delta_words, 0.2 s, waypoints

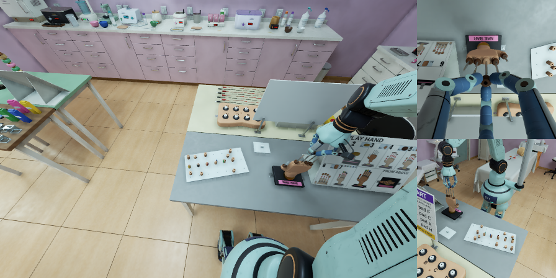R 431 486 295, 0 100 -1, -81 1 59, 13, tips 0 -15 146, 13 7 146, -12 6 146. Base. Camera 763, 0 81 59, 100 0 0

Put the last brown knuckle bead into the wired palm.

R right 1 down 13 away 1 close 13t500508496i493495496m507494496 B500500500
